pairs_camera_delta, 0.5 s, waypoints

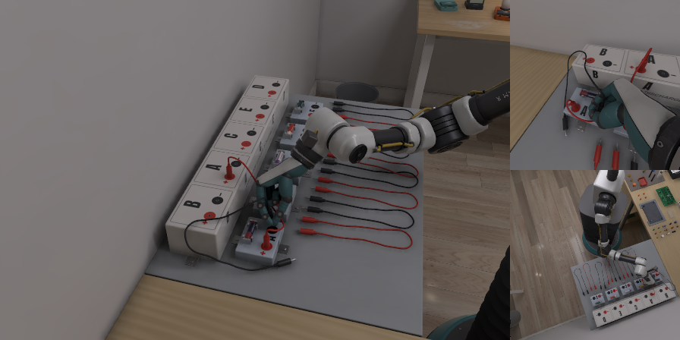R 38 106 988, -3 100 2, -96 -3 26, 0, tips 15 43 122, 20 52 123, 7 45 63, -10 43 56, -22 41 51. Base. Camera 1576, -2 -78 -63

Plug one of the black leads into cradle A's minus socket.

position x=+1 y=+1 z=-1 rotation rx=+0.3 ry=+14.3 rz=+11.3 thumb thumb_x=-1 thumb_y=-2 thumb_z=+2 index index_x=-4 index_y=+2 index_z=+2 middle middle_x=-1 middle_y=-1 middle_z=+11 ring ring_x=+0 ring_y=-3 ring_z=+10 little little_x=+1 little_y=-2 little_z=+8 | base forward=+0 left=+0 turn_left=+0.0
